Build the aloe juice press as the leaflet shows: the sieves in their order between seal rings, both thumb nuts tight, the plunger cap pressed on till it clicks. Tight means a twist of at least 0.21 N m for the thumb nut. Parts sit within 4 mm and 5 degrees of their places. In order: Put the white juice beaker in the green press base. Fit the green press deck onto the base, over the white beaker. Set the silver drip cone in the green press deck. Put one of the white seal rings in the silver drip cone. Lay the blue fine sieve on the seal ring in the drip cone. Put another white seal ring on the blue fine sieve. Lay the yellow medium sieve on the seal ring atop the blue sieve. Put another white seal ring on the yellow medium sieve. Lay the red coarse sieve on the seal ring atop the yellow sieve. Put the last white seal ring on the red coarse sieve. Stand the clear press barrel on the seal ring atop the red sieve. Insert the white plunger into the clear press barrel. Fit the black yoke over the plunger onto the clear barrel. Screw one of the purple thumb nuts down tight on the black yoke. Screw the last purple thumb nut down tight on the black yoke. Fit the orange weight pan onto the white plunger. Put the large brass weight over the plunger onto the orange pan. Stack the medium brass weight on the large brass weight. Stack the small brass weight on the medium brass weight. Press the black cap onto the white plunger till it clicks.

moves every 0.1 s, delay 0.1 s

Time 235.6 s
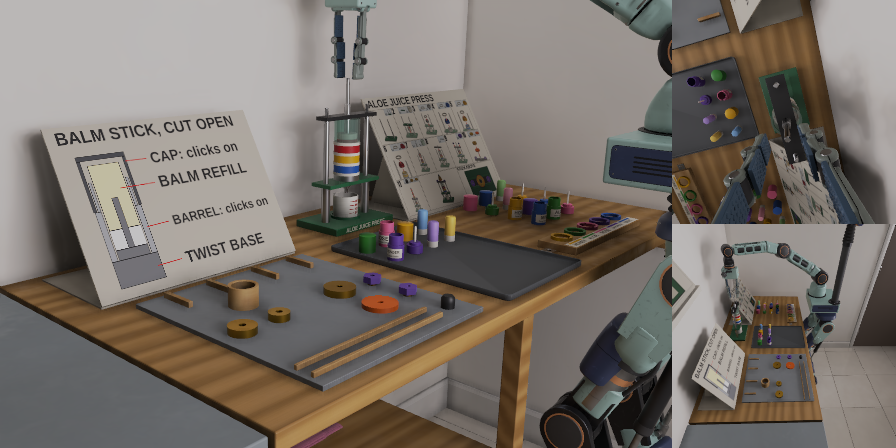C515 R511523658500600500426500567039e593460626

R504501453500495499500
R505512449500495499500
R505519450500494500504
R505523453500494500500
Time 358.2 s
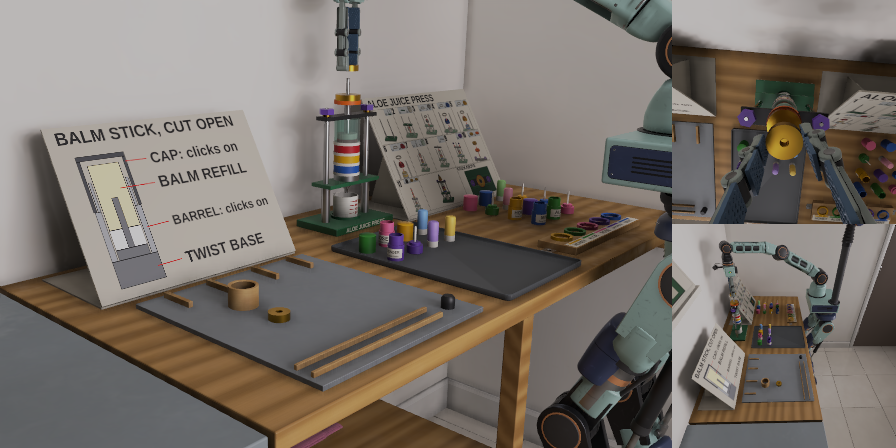C515 R510521660500600500539500592043e591464629

R501500500
hold
hold
hold
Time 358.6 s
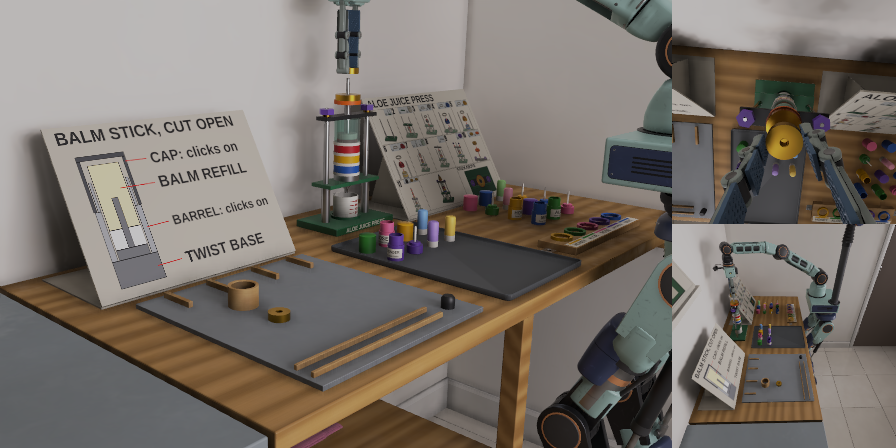C515 R510522661500600500539500592043e592463630

hold
hold
R500499499
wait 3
R500504500
R500509500
R500511500
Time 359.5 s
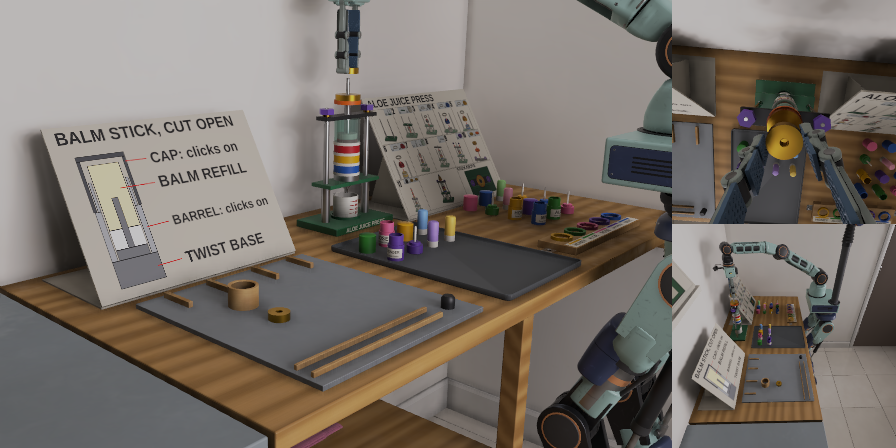C515 R510523660500600500539500592043e592463630

R500511500
R500514500
R500517500
R500514500
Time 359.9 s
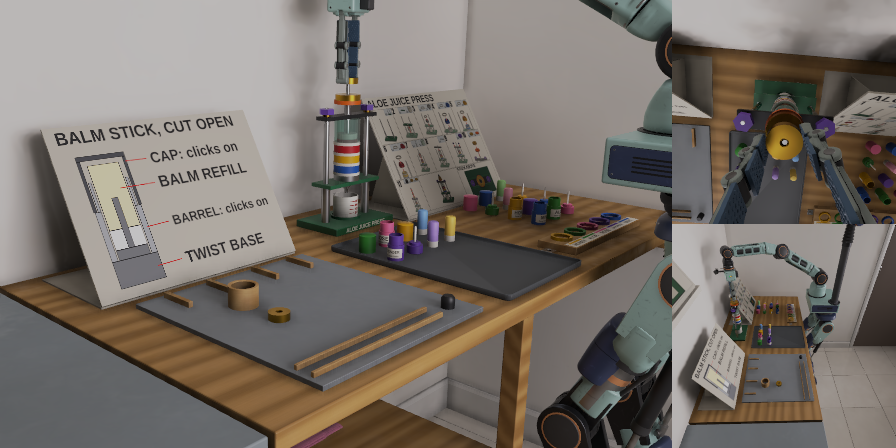C515 R510528660500600500539500592043e593463630

R500509500
R501504500
hold
hold
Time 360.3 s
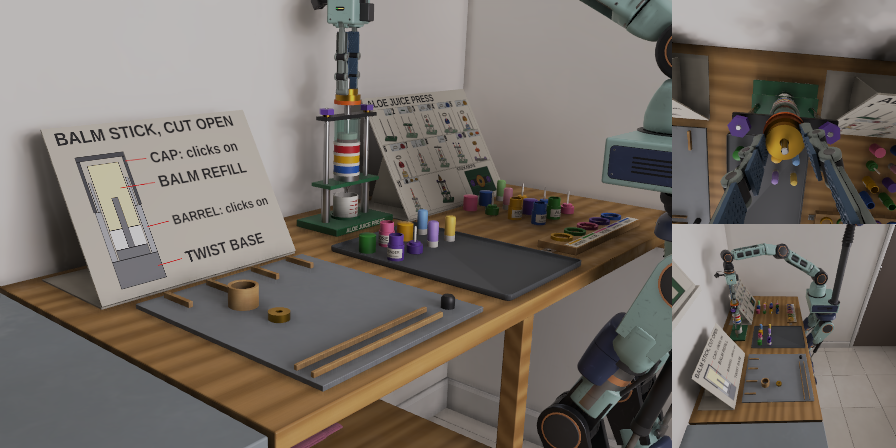C515 R510533660500600500539500592043e593463631

hold
R500500500500500500515
R500500500500500500508
hold
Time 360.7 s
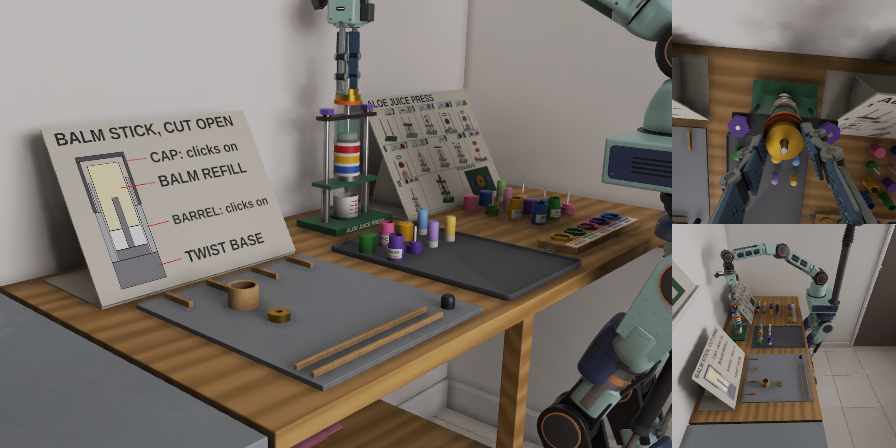C515 R510533660500600500539500592050e593462631

hold
R500494500
R500482499
R499472494
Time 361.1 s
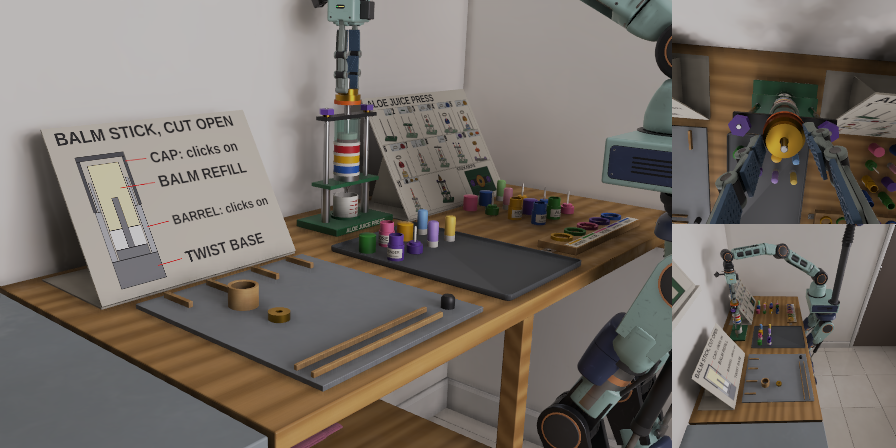C515 R510531660500600500539500592052e593463631

R497466485
R493472473
R490488460
R488505453500500500495
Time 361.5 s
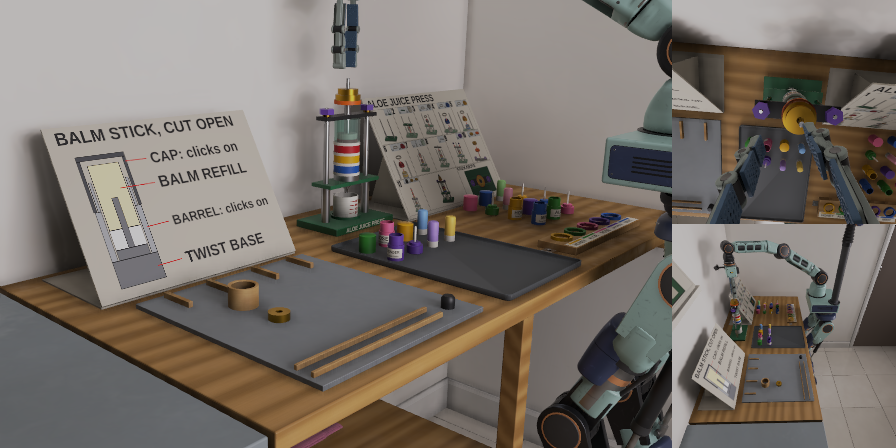C515 R508519652500600500539500592052e592461626

R488516452
R489523454
R489528456
R489531457
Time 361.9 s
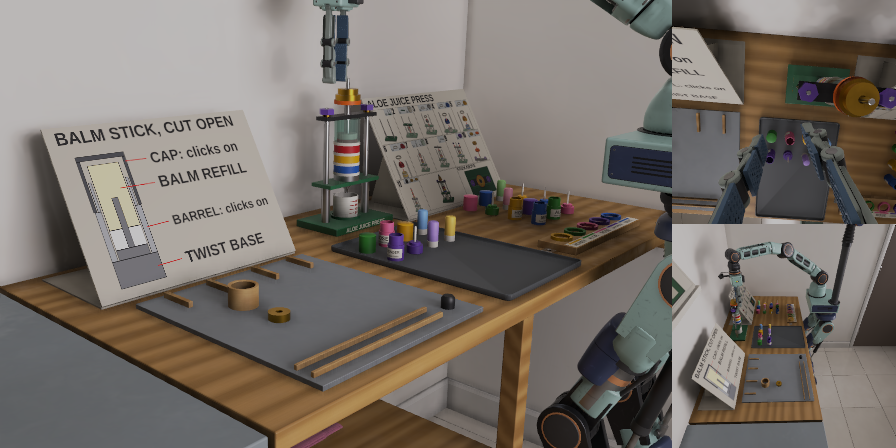C515 R503527631500600501539499592047e590458618

R489533458
R490534461
R490537462
R490538464
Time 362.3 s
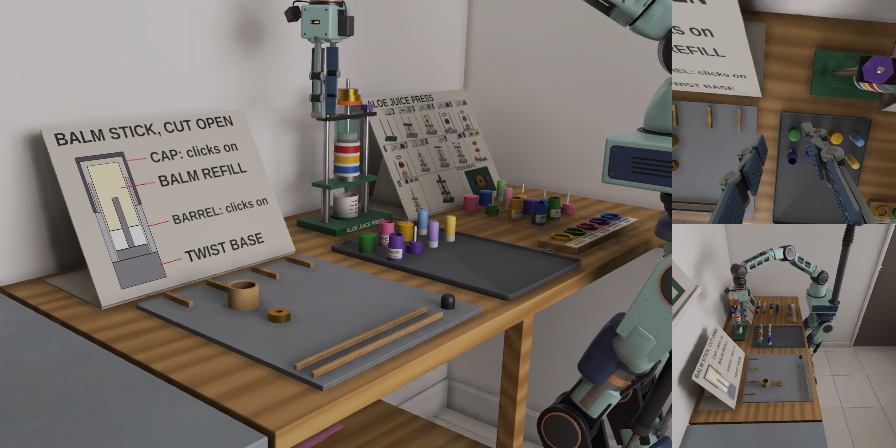C515 R498542612500600501539499592047e586460611

R491539464
R492541465
R491542468e487522489
R492544470
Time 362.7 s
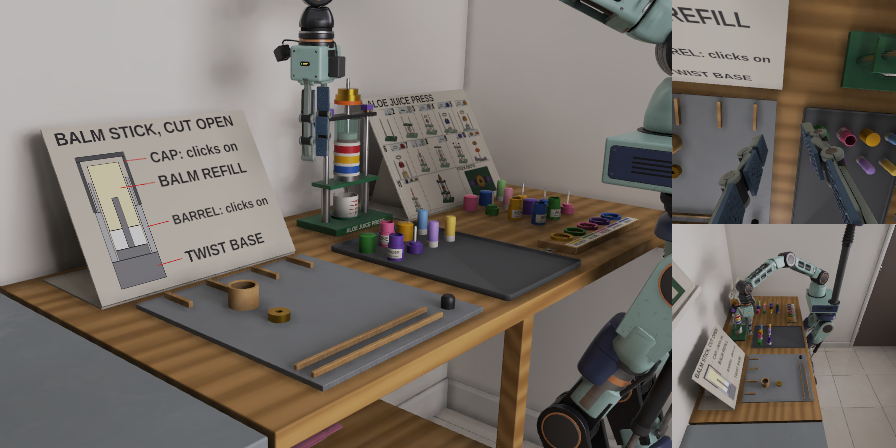C515 R495559597500600501539499592047e581468604

R493546473
R494545478
R495541486
R498534493
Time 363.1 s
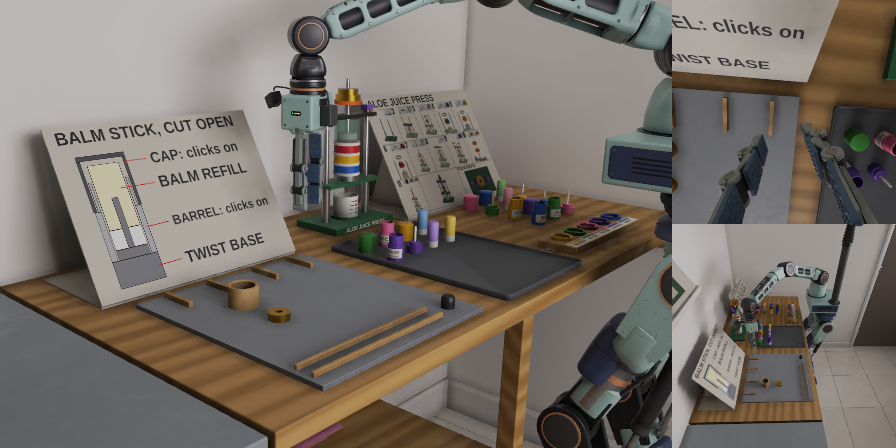C515 R492579586500600501539499592047e575480599

R499524497
R499512500
R500505500
hold
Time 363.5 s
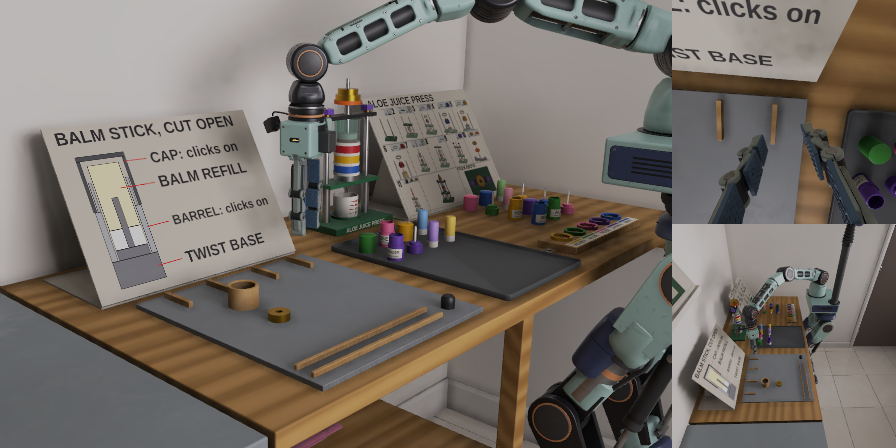C515 R491589585500600500539500592047e572486597

hold
hold
B497502500
B491507500
B481514500
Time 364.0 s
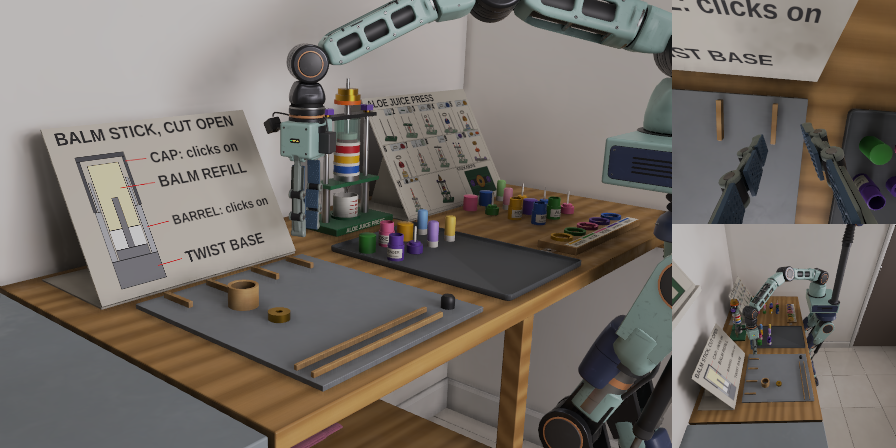C515 R491589584500600500539500592047e572486597

B472521501
B465527501
B460530501
B458532501
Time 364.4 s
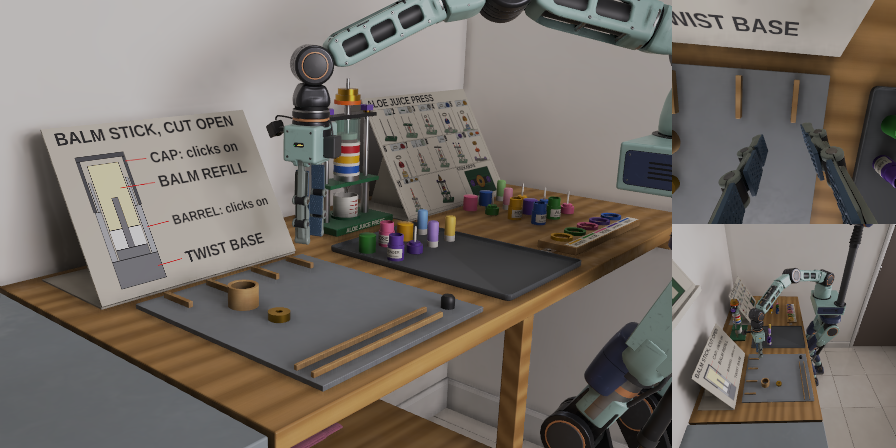C515 R494589570500600500539500592047e575486583

B458532501
B460531500
B465527500
B471522501
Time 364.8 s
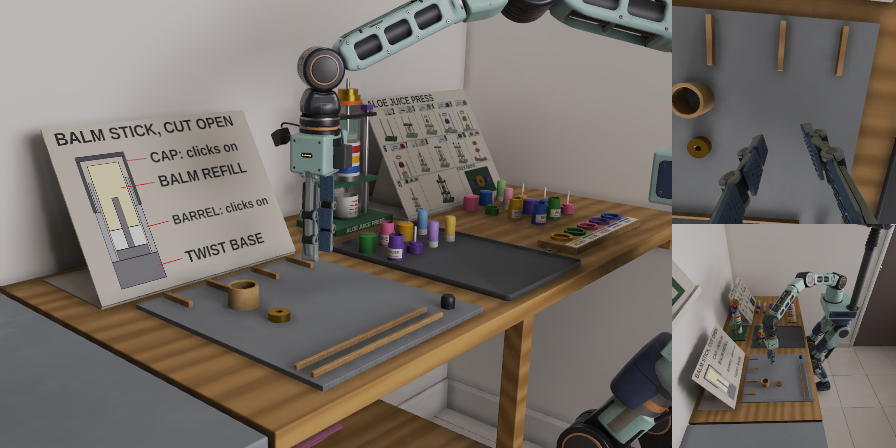C515 R498589546500600500539500592047e579486560

B479515501
B488509500
B497504500
B501506500
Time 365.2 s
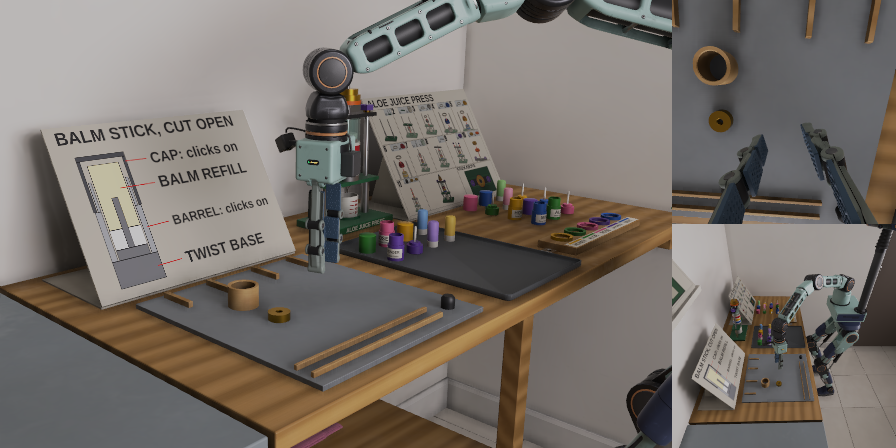C515 R500589534500600501538500592047e581486547

B501513500
B500522500
B500528500
B500531500
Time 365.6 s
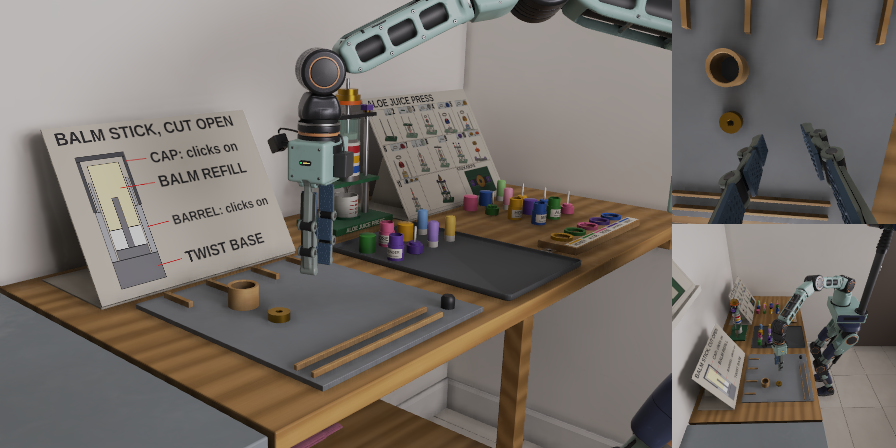C515 R497588531500600500538500592047e577486544

B499532500
B499529500
B500525500
B500519500
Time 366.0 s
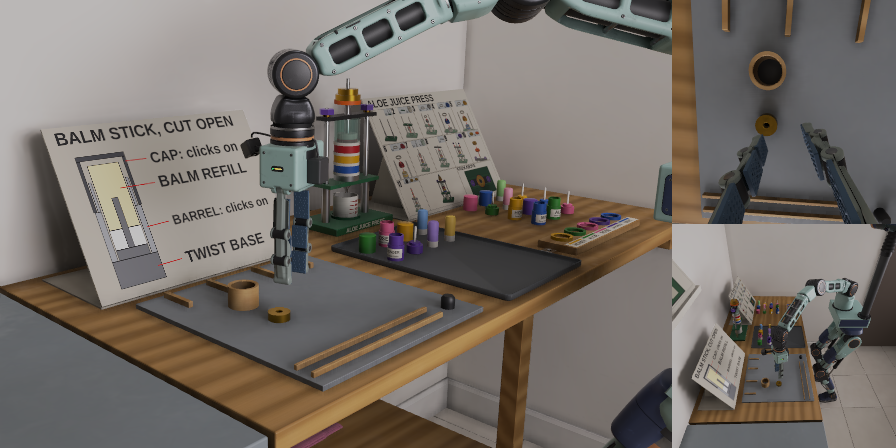C515 R487589520500600500538500592047e568486534

B500512500
hold
hold
R500501501 B500500500
